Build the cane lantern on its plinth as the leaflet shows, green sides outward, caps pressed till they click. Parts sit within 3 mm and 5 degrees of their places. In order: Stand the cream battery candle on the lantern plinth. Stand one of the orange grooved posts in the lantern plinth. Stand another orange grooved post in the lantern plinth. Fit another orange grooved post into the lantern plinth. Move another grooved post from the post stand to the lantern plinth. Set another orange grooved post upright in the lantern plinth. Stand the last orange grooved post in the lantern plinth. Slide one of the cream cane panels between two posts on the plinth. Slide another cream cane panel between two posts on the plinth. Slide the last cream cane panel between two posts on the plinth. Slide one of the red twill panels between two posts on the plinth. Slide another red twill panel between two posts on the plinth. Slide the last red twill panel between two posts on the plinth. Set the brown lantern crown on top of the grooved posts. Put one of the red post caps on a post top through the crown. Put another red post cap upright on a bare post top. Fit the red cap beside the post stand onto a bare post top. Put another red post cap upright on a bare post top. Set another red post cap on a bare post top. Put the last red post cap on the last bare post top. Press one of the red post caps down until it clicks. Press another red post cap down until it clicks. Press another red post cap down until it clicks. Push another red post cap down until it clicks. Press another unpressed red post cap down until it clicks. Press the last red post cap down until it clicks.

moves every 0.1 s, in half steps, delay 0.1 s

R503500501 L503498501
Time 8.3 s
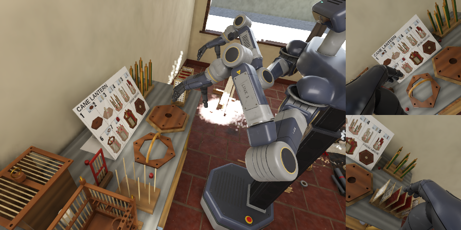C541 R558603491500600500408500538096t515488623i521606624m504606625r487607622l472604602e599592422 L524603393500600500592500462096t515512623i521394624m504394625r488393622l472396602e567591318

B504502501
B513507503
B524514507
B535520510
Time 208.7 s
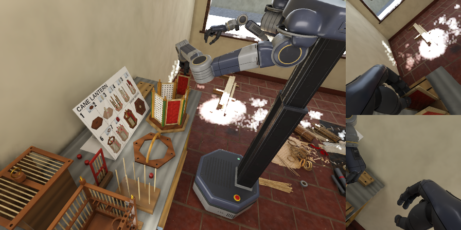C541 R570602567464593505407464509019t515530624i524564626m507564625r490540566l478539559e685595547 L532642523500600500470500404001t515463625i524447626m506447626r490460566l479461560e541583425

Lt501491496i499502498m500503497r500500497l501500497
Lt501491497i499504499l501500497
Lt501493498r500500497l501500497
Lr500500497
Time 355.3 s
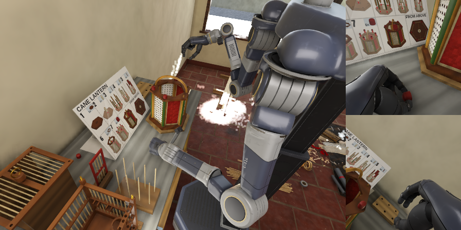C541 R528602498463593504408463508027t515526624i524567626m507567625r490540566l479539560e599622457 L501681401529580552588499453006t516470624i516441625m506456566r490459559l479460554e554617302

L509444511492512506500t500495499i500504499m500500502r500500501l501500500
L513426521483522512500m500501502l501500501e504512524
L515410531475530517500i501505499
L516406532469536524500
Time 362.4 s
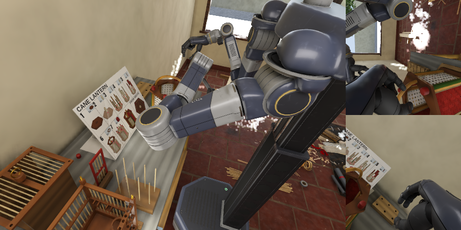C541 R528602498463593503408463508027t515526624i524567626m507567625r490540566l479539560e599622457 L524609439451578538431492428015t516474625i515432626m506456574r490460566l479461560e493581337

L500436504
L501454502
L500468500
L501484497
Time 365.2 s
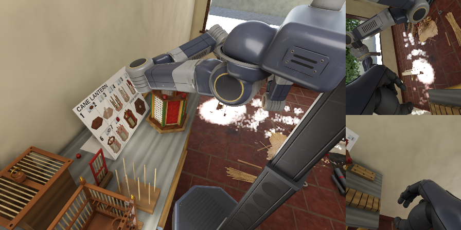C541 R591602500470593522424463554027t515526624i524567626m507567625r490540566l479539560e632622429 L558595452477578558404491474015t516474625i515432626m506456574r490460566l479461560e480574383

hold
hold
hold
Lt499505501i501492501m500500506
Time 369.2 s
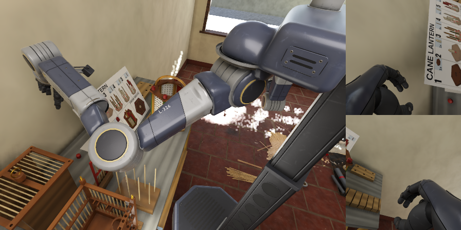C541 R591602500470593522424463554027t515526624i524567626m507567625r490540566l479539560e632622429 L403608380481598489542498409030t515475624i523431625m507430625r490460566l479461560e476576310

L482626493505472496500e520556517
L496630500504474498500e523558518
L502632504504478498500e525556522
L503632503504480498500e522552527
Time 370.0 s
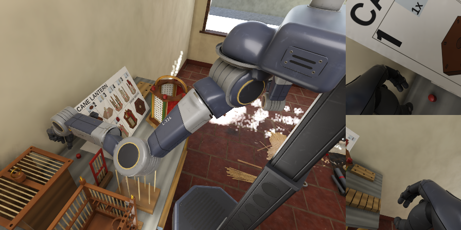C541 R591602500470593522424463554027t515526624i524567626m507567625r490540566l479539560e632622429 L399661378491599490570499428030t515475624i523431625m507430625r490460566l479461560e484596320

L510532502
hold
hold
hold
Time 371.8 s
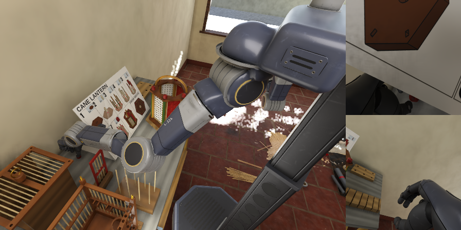C541 R591602500470593522424463554027t515526624i524567626m507567625r490540566l479539560e632622429 L403679380490599490570500429022t515471624i523435625m507434625r490460566l479461560e487603327

L506512499t500497500i500504500m500504500
Lt500497500i500504500m500504500
Lt500501500i500505500m500504500
Lt500499500i500501500m499500500
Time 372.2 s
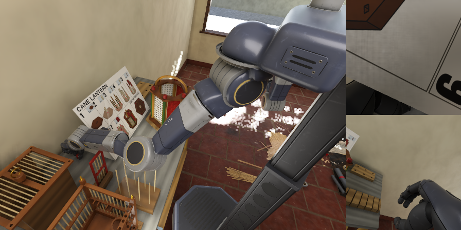C541 R591602500470593522424463554027t515526624i524567626m507567625r490540566l479539560e632622429 L404681380490599491571500429015t515469624i524439625m507438625r490460566l479461560e488603328

Lt500494498i500501499m500501499r500500499l500500499
Lt501488497i499502499m500502499r500500497l500500497
Lt501488496i499504498m500504498l501500497
Lt501490497i499505498m500505498r500500497
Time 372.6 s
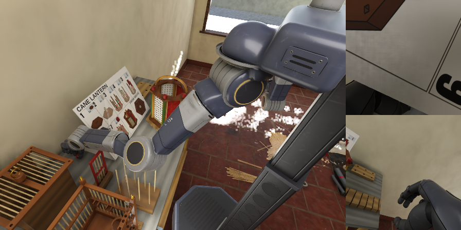C541 R591602500470593522424463554027t515526624i524567626m507567625r490540566l479539560e632622429 L404681380490599491571500429013t515467624i524439625m506438625r490460564l479461558e488603328

L502496499i499506498m500506498r500500497l501499498
L497480497l501500498
L494456496r500500497l500500498
L495428498r500500497l500500498e492482471
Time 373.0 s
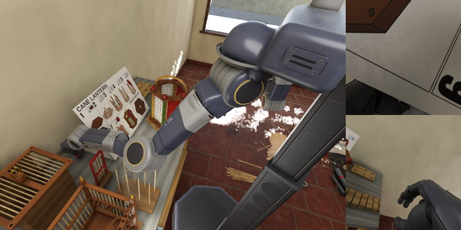C541 R591602500470593522424463554027t515526624i524567626m507567625r490540566l479539560e632622429 L403680380490599491571500429012t515466623i524440625m507439625r490460561l479460555e488603327

L499408498e491478465
L501390497r500499498l500499498e491474463
L502378499e486470467
L502372499e482464473
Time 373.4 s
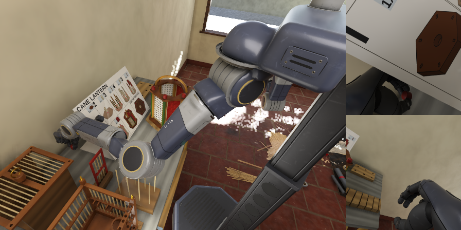C541 R591602500470593522424463554027t515526624i524567626m507567625r490540566l479539560e632622429 L402658380490599491571501429012t515467624i524440625m507439625r491460558l479460553e486597317

L502372499r499499499l500499499e477458477
L506372504500502500500e473454483
L510374509e473452488
L523378523499502498500r500499499e472452496
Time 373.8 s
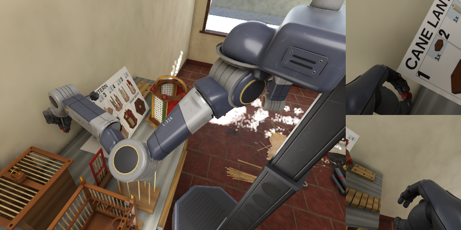C541 R591602500470593522424463554027t515526624i524567626m507567625r490540566l479539560e632622429 L403630380489599490570501429012t515467624i524440625m507439625r490459557l478459552e481588313

L538388538499504498500e471454504
L557410558e475466513
L573434574e477478523
L582460585500502500500e480488535
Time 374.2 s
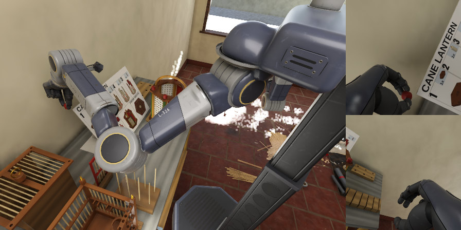C541 R591602500470593522424463554027t515526624i524567626m507567625r490540566l479539560e632622429 L412608390490599491569500427012t515467624i524440625m507439625r490458556l478459551e476580315

L588480589e481494543
L588492591501504497500e483498551
L588498591e481498558
L588500591500502500500e482496564
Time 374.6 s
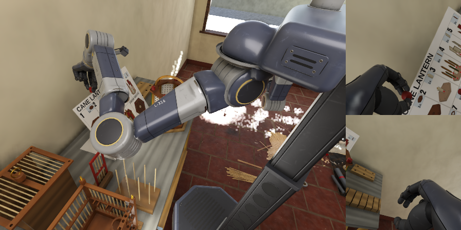C541 R591602500470593522424463554027t515526624i524567626m507567625r490540566l479539560e632622429 L428604408490599491568500426012t515467624i524440625m507439625r490458556l478459551e473580322

L588498591500502500500e484496574
L588498591500504500500e488494583
L588498591e492492588
L588498591500502500500e497488595
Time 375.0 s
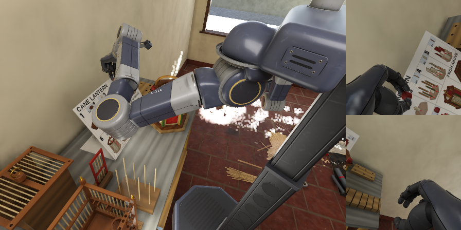C541 R591602500470593522424463554027t515526624i524567626m507567625r490540566l479539560e632622429 L447604428490599491566500425012t515467624i524440625m507439625r490458556l478459551e469579338

L588498589e505488598
L588498589502502499500t500492498m499506497r500499499e512486599
L588498589e521486602
L588502589500502500500e530486602
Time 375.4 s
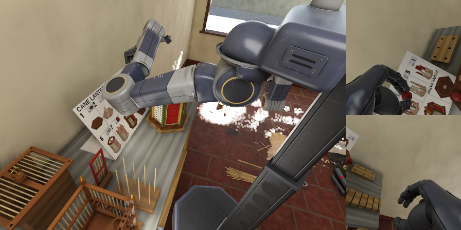C541 R591602500470593522424463554027t515526624i524567626m507567625r490540566l479539560e632622429 L466604448490599491565500424012t515467624i524440625m506439625r490458556l478459551e470576359

L588506589e539484601
L584518586e546490593
L576532576503502501500e551502578
L547554545e537518541
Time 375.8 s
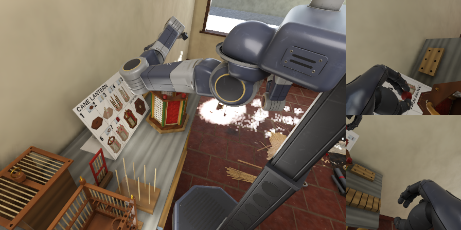C541 R591602500470593522424463554027t515526624i524567626m507567625r490540566l479539560e632622429 L485606468490599491565499424012t515467624i523441625m506440624r490457556l478459551e478573381

L517570514e518528507
L499560498
L498540494
L498518496
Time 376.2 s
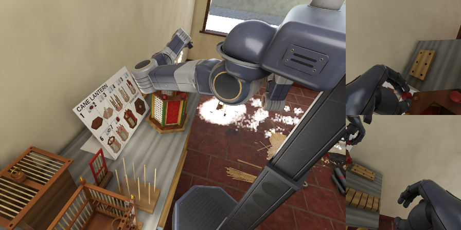C541 R591602500470593522424463554027t515526624i524567626m507567625r490540566l479539560e632622428 L491620475489599492564500423012t515467624i523441625m506440624r490457556l478459551e484578386

L501504497
hold
hold
hold
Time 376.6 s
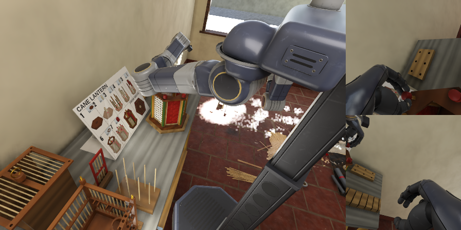C541 R591602500470593522424463554027t515526624i524567626m507567625r490540566l479539560e632622428 L492621475489599492564501423012t515467624i523441625m506440624r490457556l478459551e484579386

hold
L498500494
L498500494
hold
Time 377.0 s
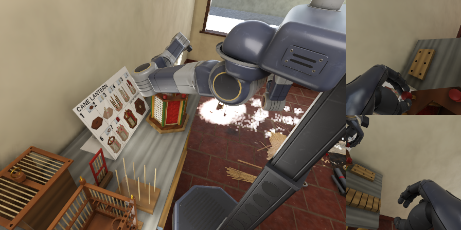C541 R591602500470593522424463554027t515526624i524567626m507567625r490540566l479539560e632622428 L491622475489599492564501423012t515467624i523441625m506440624r490457556l478459551e484579385

L500498496
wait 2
L500506500
L500514500
L500516500
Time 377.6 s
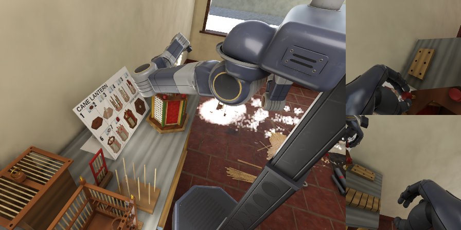C541 R591602500470593522424463554027t515526624i524567626m507567625r490540566l479539560e632622428 L491623475489599492564500423012t515467624i523441625m506440624r490457556l478459551e484579385

L500512500500500500500
L501512497
L500512496t500493498i499503499m500504499
L498510496t500498500i500501500m500501500
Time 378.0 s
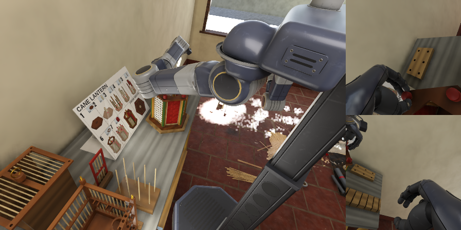C541 R591602500470593522424463554027t515526624i524567626m507567625r490540566l479539560e632622428 L491626475490599492564500423012t515467624i523441625m506440624r490457556l478459551e485581385

Lt500501500i500499500m500499500
L501502497t500502500i500498500m500498500
L501500497t500503500i500497500m500497500
Lt500503500i500496500m500496500
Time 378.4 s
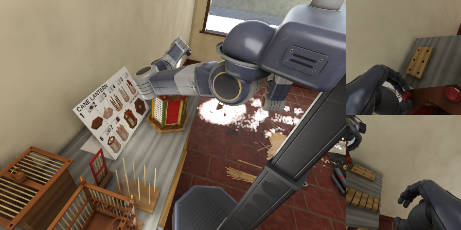C541 R591602500470593522424463554027t515526624i524567626m507567625r490540566l479539560e632622428 L491627475490599492564500423016t515469624i523439625m506438625r490457556l478459551e485581385

Lt500503500i500496500r500501501l500501501
Li500497500m500498500r500501502l500501504
L500494496i500498500m500499500r500500505l500501503
L500472496t500501500i500498500m500499500r500501504l501501506
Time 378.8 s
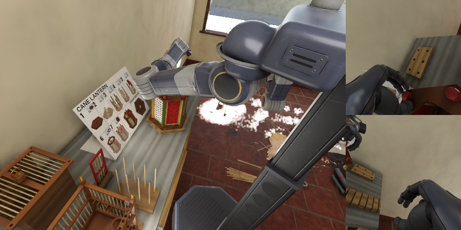C541 R591602500470593522424463554027t515526624i524567626m507567625r490540566l479539560e632622428 L491627475489599492564500423023t515473624i524434625m506434625r490458557l478460554e485582385

L499444498r500502507
L499414498r500501505l501501504e488458514
L501396497r500500504e487446516
L500398496m501499500r500500502e492448517
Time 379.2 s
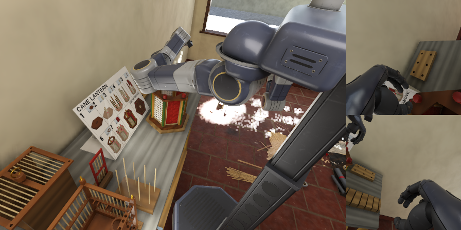C541 R591602500470593522424463554027t515526624i524567626m507567625r490540566l479539560e632622429 L491613475489599492564501423025t515473624i524433625m506433625r490460565l479461559e483577386

L503412497e495454515
L501436497
L499458498
L498478496
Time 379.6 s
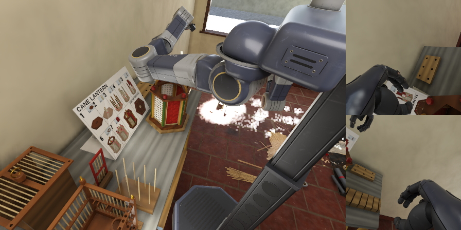C541 R591602500470593522424463554027t515526624i524567626m507567625r490540566l479539560e632622429 L491595475490599492564500423026t515473624i524433625m507432625r490460566l479461559e482566389

hold
hold
L501500497
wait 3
L501500497
hold
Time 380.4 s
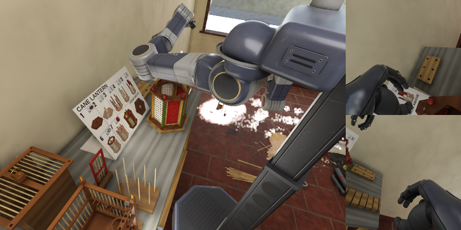C541 R591602500470593522424463554027t515526624i524567626m507567625r490540566l479539560e632622429 L491595475490599492564500423026t515473624i524433625m507432625r490460566l479461559e482566390

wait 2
B498503502
B493513507
B487527513
B481539519
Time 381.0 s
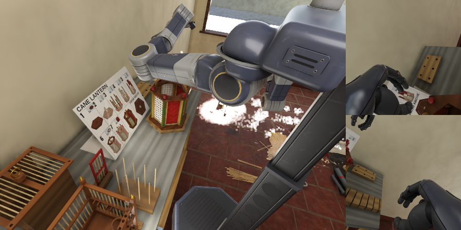C541 R590602499469593521424463553027t515526624i524567626m507567625r490540566l479539560e631622427 L490595473489599491565500424026t515473624i524433625m507432625r490460566l479461559e481566386

B476546523
B474550525
B475548524
B478542521
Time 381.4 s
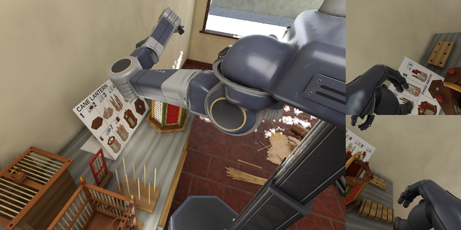C541 R570601473468593519420463547027t515526624i524567626m507567625r490540566l479539560e616622404 L473595439491599491570500429026t515473624i524433625m507432625r490460566l479461559e470566351

B484531516
B491518510
B496508505
B496512506
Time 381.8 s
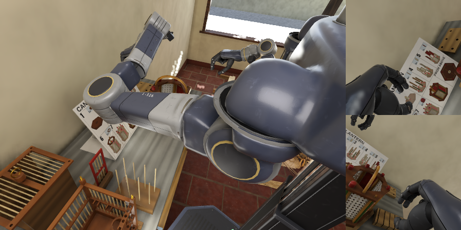C541 R561601460467593518418463544027t515526624i524567626m507567625r490540566l479539560e611622395 L465595422491599491573500432026t515473624i524433625m507432625r490460566l479461559e468566337

B492525511
B486539518
B482548523
B480553525
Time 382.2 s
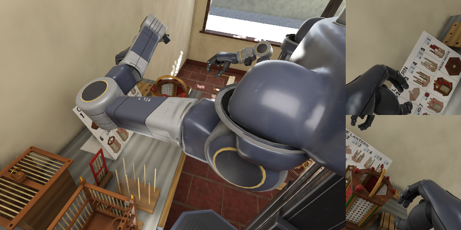C541 R552603450466593516417463541027t515526624i524567626m507567625r490540566l479539560e602622381 L458595408491599489576500435026t515473624i524433625m507432625r490460566l479461559e461566315

B481552524
B483546522
B487535517
B493521510
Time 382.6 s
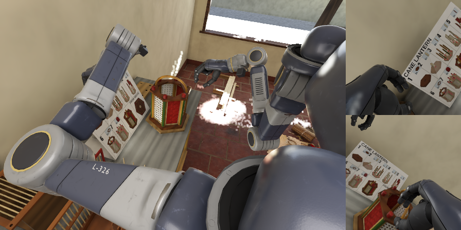C541 R535601422466593514414463534027t515526624i524567626m507567625r490540566l479539560e592622362 L444595374492599490581500441026t515473624i524433625m507432625r490460566l479461559e455566288

hold
hold
hold
hold
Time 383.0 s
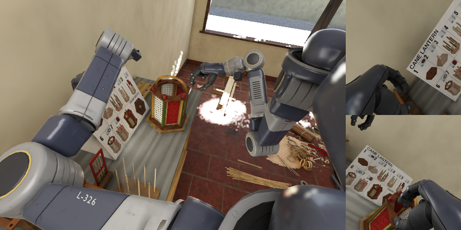C541 R533602420465593514413463533027t515526624i524567626m507567625r490540566l479539560e591622361 L442595371492599489581500441026t515473624i524433625m507432625r490460566l479461559e455566286

hold
hold
hold
hold
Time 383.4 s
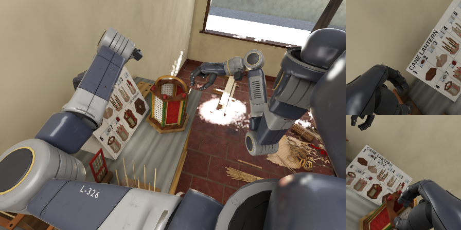C541 R533601420465593514413463533027t515526624i524567626m507567625r490540566l479539560e591622361 L443595371492599489581500442026t515473624i524433625m507432625r490460566l479461559e455566286

hold
hold
L493498473500502500500t500502500i500498500m500498500
L482498442500506500500
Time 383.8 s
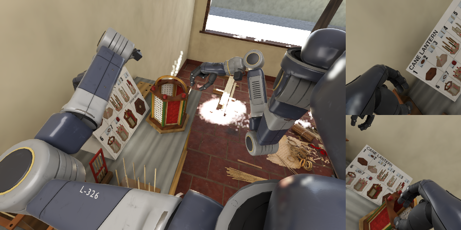C541 R533602420465593513413463534027t515526624i524567626m507567625r490540566l479539560e591622361 L443595371492599489581500441026t515473624i524433625m507432625r490460566l479461559e454566284

L470500413500508500500
L464498396500512500500e477520399
L462498384500516500500e483524379
L459500378500518500500e496526373
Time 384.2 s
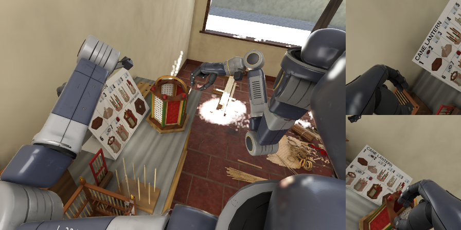C541 R533602420465593514413463533027t515526624i524567626m507567625r490540566l479539560e591622361 L436595352490599490576501435029t514475624i524431625m507430625r490460566l479461559e450571262

L458500376499522498500e508526371
L458498376499526498500e522526373
L458498376500528500500e534526381
L459500378500530500500e544524390
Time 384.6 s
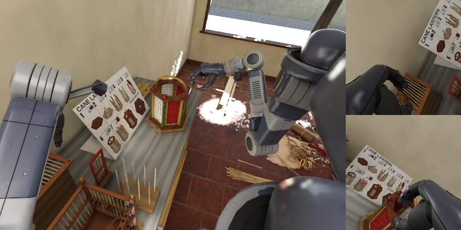C541 R533602420465593514413463533027t515526624i524567626m507567625r490540566l479539560e591622361 L426595325489599492563501423029t514475624i524431625m507430625r490460566l479461559e454577234

L459502378499534498500e550522403
L458506376497536499500e552520417
L460520380498538501500e554524432
L461540388500538500500e551526450
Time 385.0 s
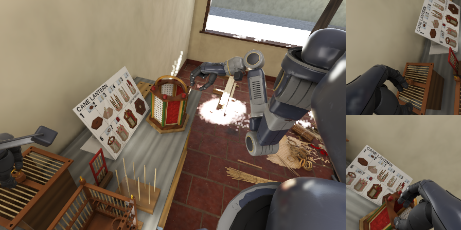C541 R533602420465593514413463533027t515526624i524567626m507567625r490540566l479539560e591622361 L417596298488599495542500409030t514475624i524431625m507430625r490460566l479461559e466583215

L466568406500536500500e548534469
L474592424498536501500e541538485
L485610450498534501500e532540499
L494620475498530501500e526542511
